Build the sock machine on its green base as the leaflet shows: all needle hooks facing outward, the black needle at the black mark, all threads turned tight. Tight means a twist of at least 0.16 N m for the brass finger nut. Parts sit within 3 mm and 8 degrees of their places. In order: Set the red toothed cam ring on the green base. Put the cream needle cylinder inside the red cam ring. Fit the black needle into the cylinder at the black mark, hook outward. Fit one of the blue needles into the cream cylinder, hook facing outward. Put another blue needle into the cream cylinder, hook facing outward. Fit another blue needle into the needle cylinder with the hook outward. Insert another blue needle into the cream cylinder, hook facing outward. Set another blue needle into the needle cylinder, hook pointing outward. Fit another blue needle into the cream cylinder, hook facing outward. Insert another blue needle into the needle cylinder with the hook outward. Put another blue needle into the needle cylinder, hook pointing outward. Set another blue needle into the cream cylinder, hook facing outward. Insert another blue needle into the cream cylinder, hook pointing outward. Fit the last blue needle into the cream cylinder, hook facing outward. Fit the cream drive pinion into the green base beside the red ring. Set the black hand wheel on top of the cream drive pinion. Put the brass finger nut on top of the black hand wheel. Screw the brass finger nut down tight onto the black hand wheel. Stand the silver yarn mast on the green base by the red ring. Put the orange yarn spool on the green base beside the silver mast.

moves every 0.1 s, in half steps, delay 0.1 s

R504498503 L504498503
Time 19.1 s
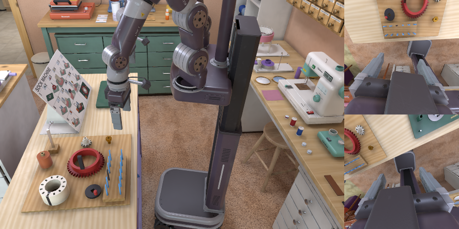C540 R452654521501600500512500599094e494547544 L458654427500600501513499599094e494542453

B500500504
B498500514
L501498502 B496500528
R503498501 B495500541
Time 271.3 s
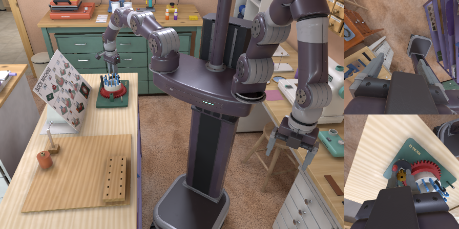C540 R410712607500600500574500433025e443611566 L587654383499600500414499551094e580542425

R500496496499610503500
R500496496499612503500
R500496496499612503500
R501496497499604503500
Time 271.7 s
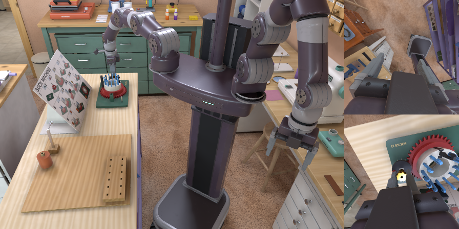C540 R410712607500600500502500400025e443611566 L587654383499600500414499551094e580542425

R501496497499592503500
R501496497499568503500
R501496497499534503500
hold
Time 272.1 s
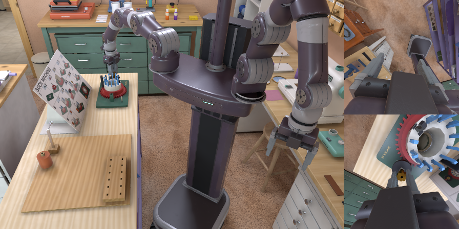C540 R410712607500600500440500420025e444611566 L587654383499600500414499551094e580542425

hold
R501496497499500503511
hold
R501496497501494502500
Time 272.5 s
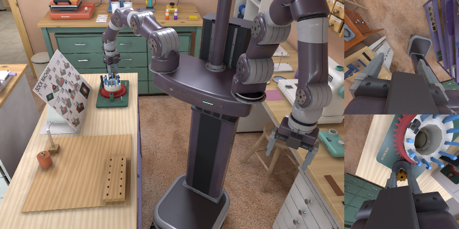C540 R410712607499600500437499422036e444611566 L587654383499600500414499551094e580542425

R499498498500466500500
R499498498500432500500
R502498499502408499500
R502498499503396501500
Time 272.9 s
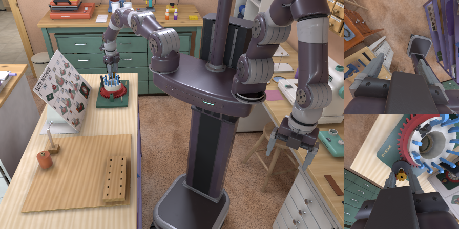C540 R410712607499600499458499409036e444611566 L587654383499600500414499551094e579542425

R501498497500390500500
R501496497500390500500
R502496499502388499500
R500498500503390501500
